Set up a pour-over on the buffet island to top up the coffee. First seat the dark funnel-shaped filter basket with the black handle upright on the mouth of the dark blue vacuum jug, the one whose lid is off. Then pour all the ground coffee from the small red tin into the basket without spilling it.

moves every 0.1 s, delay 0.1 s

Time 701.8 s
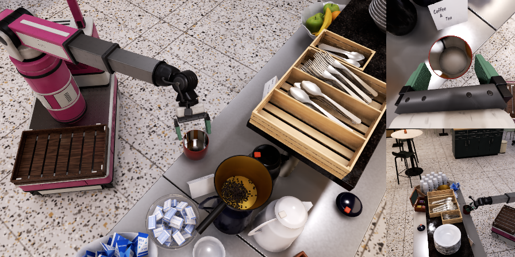C558 R496715381516572432403500477094e467683427

R494462523
R495467518
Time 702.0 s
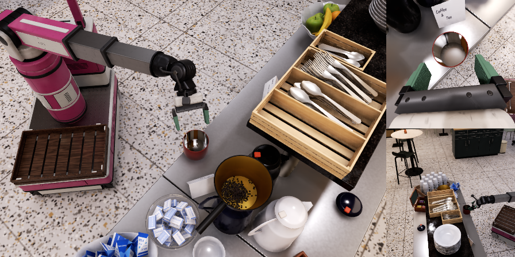C558 R495705388517572432403500477094e465674434

R495474512
R497483508
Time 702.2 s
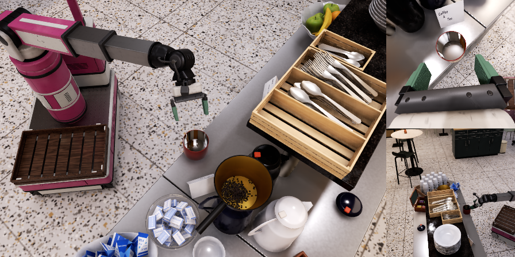C558 R494700391517572432403500477094e464671436

hold
hold
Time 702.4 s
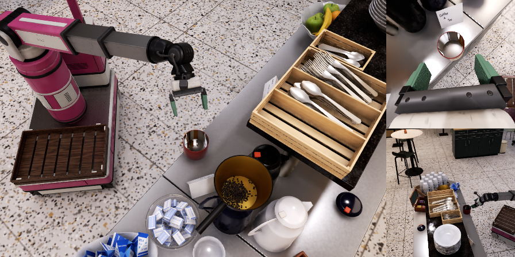C558 R494696393516572432403500477094e464667438

R499499499
hold
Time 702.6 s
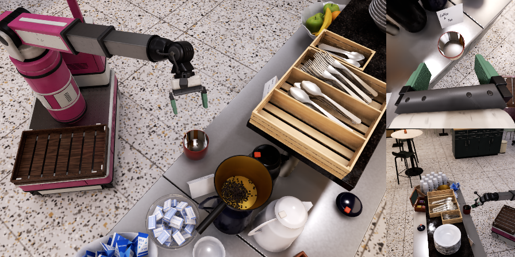C558 R494696393516572432403500477094e464667437

hold
hold
